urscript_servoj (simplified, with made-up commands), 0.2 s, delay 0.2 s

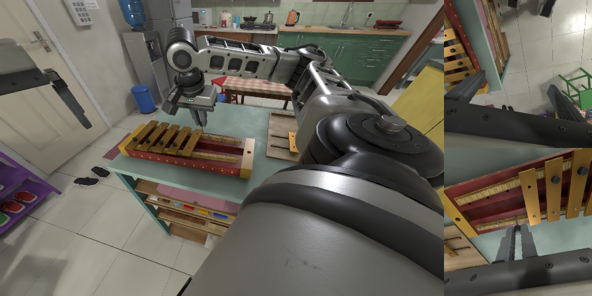R joints 89 68 -78 120 81 -107 114, 394 -328 158, 11 -24 -96, 91 42 0, 12. L joints 117 8 -93 77 -64 97 -109, 428 -20 274, 0 0 -100, 0 100 0, 110. Torso joints 382. Base. Head -51 44. Camera 92 -63 428, 45 -55 -70, -77 -63 0
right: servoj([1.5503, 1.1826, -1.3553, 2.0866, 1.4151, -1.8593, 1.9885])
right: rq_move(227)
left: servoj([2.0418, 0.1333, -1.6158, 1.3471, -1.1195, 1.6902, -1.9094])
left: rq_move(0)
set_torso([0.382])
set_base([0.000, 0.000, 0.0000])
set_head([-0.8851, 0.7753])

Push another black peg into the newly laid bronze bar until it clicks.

right: servoj([1.5014, 1.0168, -1.3793, 2.0387, 1.3640, -1.8399, 2.0813])
right: rq_move(255)
set_base([0.000, 0.000, 0.0005])
